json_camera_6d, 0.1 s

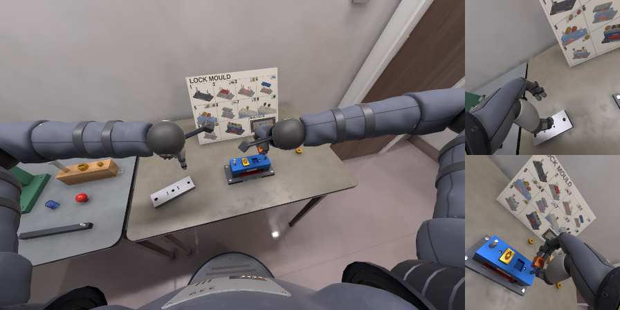R 108 -26 574, 10 52 85, -25 -81 53, 21, tips 15 28 124, 24 64 125, 6 64 126, -10 42 56, -22 42 51. L -178 17 530, 0 64 77, 54 65 -54, 47, tips 15 -16 124, 24 -77 126, 7 -78 126, -10 -40 66, -22 -39 60. Camera 564, 0 -63 -77
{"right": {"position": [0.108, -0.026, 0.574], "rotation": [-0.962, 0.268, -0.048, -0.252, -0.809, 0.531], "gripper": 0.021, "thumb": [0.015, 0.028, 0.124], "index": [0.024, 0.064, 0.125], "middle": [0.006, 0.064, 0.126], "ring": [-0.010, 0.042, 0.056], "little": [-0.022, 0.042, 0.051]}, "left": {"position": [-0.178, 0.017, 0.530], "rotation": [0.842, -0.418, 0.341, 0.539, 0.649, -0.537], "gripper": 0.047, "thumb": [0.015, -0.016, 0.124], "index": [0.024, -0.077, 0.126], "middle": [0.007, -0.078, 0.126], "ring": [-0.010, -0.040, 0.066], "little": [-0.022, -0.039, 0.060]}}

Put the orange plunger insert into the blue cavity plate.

{"right": {"position": [0.092, -0.004, 0.586], "rotation": [-0.964, 0.266, -0.026, -0.240, -0.817, 0.524], "gripper": 0.006, "thumb": [0.017, 0.049, 0.117], "index": [0.023, 0.055, 0.122], "middle": [0.005, 0.054, 0.121], "ring": [-0.010, 0.042, 0.056], "little": [-0.022, 0.042, 0.051]}, "left": {"position": [-0.177, 0.017, 0.530], "rotation": [0.842, -0.418, 0.340, 0.539, 0.649, -0.537], "gripper": 0.046, "thumb": [0.015, -0.016, 0.124], "index": [0.024, -0.077, 0.126], "middle": [0.007, -0.078, 0.126], "ring": [-0.010, -0.040, 0.066], "little": [-0.021, -0.039, 0.059]}}
